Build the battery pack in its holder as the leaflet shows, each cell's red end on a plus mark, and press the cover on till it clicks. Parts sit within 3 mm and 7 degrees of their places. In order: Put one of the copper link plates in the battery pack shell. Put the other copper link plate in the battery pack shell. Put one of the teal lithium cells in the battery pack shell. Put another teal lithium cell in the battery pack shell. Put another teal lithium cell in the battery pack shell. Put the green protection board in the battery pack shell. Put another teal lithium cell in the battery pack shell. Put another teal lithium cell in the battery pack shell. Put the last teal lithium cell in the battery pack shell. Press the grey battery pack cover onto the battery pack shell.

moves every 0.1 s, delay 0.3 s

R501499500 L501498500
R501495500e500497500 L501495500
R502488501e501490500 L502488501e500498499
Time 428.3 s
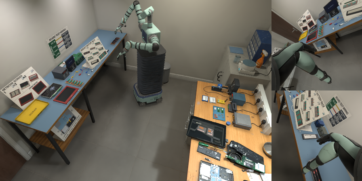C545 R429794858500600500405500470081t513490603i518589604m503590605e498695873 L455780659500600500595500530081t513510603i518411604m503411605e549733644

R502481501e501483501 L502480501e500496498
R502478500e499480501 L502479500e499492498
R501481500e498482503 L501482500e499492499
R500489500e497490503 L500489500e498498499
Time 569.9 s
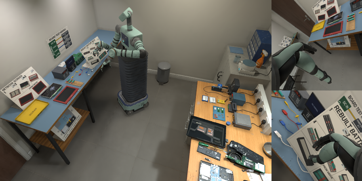C545 R360815732500600501401500515023t513521604i520557605m505557605e414814786 L420771599500600501586500552081t513510603i518411604m503411605e514729608

B514507510
B524513517
B535519524
B544524530
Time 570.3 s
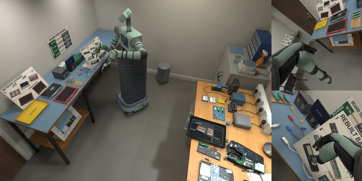C545 R358815725500600500401500512023t513521604i520557605m505557605e410814777 L422769593500600500584500554081t513510603i518411604m503411605e515729602

B550528535
B553530537
B554530537
B551528536
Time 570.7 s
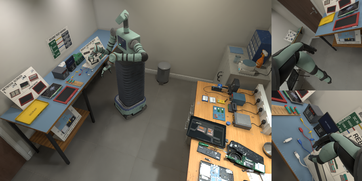C545 R351815703500600500400500506023t513521604i520557605m505557605e398814757 L423770576500600500580500559081t513510603i518411604m503411605e516730590

B546525533
B539522528
B531517521
B520510513
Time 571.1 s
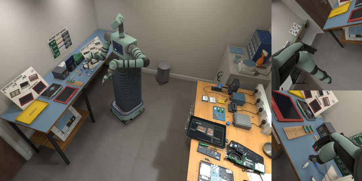C545 R342816664500600500400500495023t513521604i520557605m505557605e384814725 L428771546500600500573500568081t513510603i518411604m503411605e520729572

B508504506
hold
hold
hold
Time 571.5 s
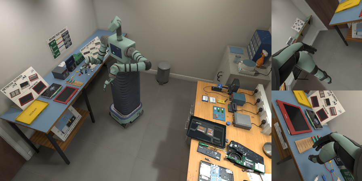C545 R340816640500600501401500488023t513521604i520557605m505557605e377814705 L433771528500600501568499573081t513510603i518411604m503411605e523729562

hold
hold
hold
hold
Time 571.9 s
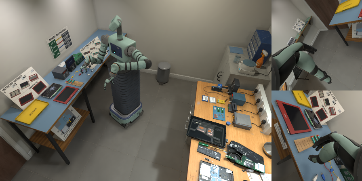C545 R340815643500600500401500488023t513521604i520557605m505557605e377814705 L434769531500600500568500573081t513510603i518411604m503411605e523729562

hold
hold
R486505502500504500500
R470513501500507500500
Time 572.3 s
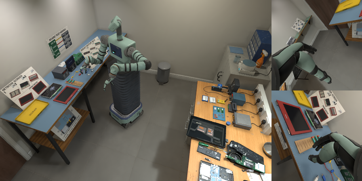C545 R340815641500600500401500488023t513521604i520557605m505557605e377814704 L434770529500600500568500573081t513510603i518411604m503411605e523730562

R462517502500509500500
R458519502499510500500e473486509
R457519503499511500500e474485506
R458518504499511501500e477485502
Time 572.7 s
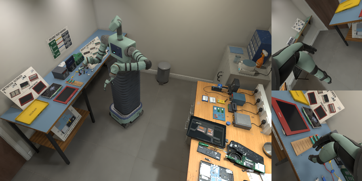C545 R334818642500600501400500493023t513521604i520557605m505557605e373812706 L434770530500600500568500573081t513510603i518411604m503411605e523730562

R459520504499511501500
R460521503499511501500
R460522502499511501500
R463522502500511501500
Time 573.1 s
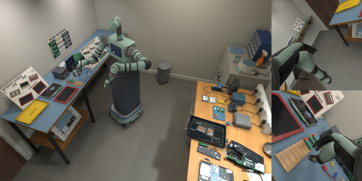C545 R313829642501600500401501511023t513521604i520557605m505557605e362806708 L434770530500600500568500573081t513510603i518411604m503411605e523730562

R475522502500509501500
R489520502499506501500
R497511502499503501500
R500502502
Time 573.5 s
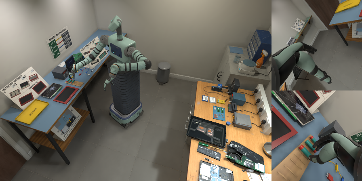C545 R297839643501600501404501527023t513521604i520557605m505557605e355800703 L434770529500600500568500573081t513510603i518411604m503411605e523730562

hold
hold
hold
hold
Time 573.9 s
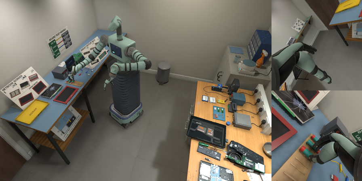C545 R295844643500600500405500531023t513521604i520557605m505557605e355800701 L434770530500600500568500573081t513510603i518411604m503411605e523729562

R500499500
hold
hold
hold
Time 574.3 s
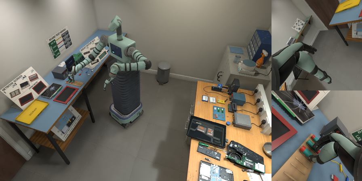C545 R295844643500600500405500531023t513521604i520557605m505557605e355800701 L434770529500600500568500573081t513510603i518411604m503411605e523730562

R500506500500501500500
R500514500
R501514500500501500500
R501510501t499503500i500497500m500498500e498498499
Rt499505500i500495500m500496500
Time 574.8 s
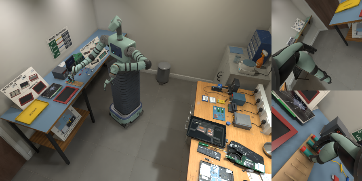C545 R295845642500600500405500532023t513521604i520557605m505557605e355799700 L434770530500600500568500573081t513510603i518411604m503411605e523730562

R501502502m500497501
Rt500504500i500495500m500496500
Rt500501500i499499500m500501500
Rt501505499i499498499m500499499
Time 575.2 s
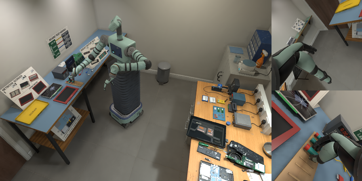C545 R295850642500600500405500533019t513523604i520555605m505555605e355799700 L434770529500600500568500573081t513510603i518411604m503411605e523730562

Rt501509498i499497499m500498499
Rm500497499
R500498501t501508498i500496499m500496499
R500494501i499495499
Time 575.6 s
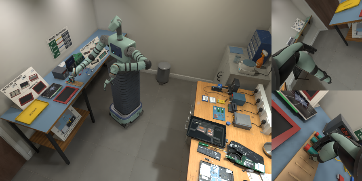C545 R295850642500600500405500533016t512524605i520553606m505553605e355799700 L434770530500600500568500573081t513510603i518411604m503411605e523730562

R500488501500499500500
R500479502500494500500
R502472504500487500500
R512470514500479500500
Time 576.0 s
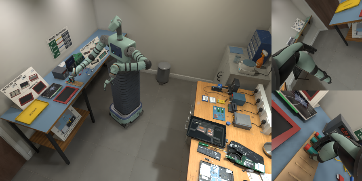C545 R295849642500600500405500533014t513526605i520553605m506553605e355799700 L434770530500600500568500573081t513510603i518411604m503411605e523730562

R521470525499473500500
R527471531500470500500e497491563
R530472534500468500500
R532474536500468499500
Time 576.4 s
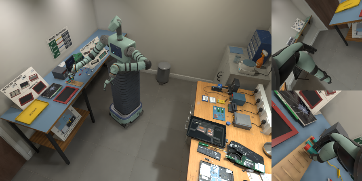C545 R297839645500600500401500514014t513526605i520552606m506553605e354799709 L434770529500600500568500573081t513510603i518411604m503411605e523729562

R534476538500468499500
R535476539500468499500
R535476539501468499500
R535476539501468499500
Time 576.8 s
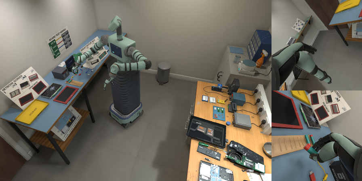C545 R308828657499600499404499473014t513526605i520552606m506553605e354793738 L434770530500600500568500573081t513510603i518411604m503411605e523730562

R535477539500468498500e522446550
R535477538500468498500e528450543
R534477536500469499500e531458534
R530479532500473500500e532470527
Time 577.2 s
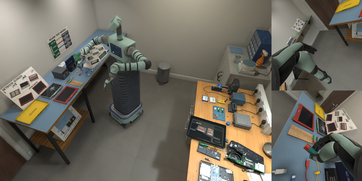C545 R323818674499600500427499431014t513526605i520552606m506553605e359773765 L434770530500600500568500573081t513510603i518411604m503411605e523730562

R523483526500478500500
R513489515500487499500
hold
hold
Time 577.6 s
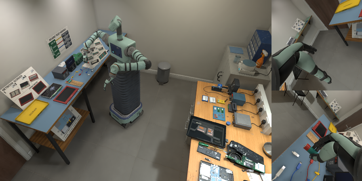C545 R339808692499600499470499404014t513526605i520552606m506553605e373756781 L434770530500600500568500573081t513510603i518411604m503411605e523730562

hold
Rt500508498i500496499 B499500499
B493496493
B483488482
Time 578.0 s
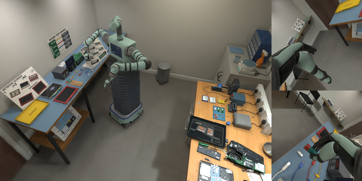C545 R342805695500600499482499402014t513526605i520552606m506553605e377754784 L434770530500600500568500573081t513510603i518411604m503411605e523730562

B471480471
B460475461
B453471455
B451469452
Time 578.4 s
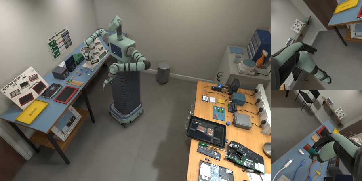C545 R343805700500600500479500402014t512526605i520552606m506553605e380754790 L430771532500600501570499571081t513510603i518411604m503411605e520730564

B453470453
B458474459
B467480468
R500498493 B479487479
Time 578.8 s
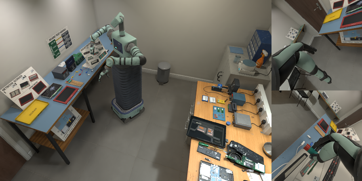C545 R351805734500600499468499405014t512526605i520552606m506553605e402754821 L419770558500600500578500563081t513510603i518411604m503411605e511729579

R499499494501500500500 B490493490
B493493491
B487485482
B477474471
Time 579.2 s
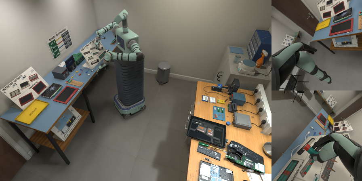C545 R363805765500600499457499409014t512526605i520552606m506553605e419754842 L411769583500600499584500554081t513510603i518411604m503411605e504730590

B468466462
B463460455
B461458452
R501498500 B462460454
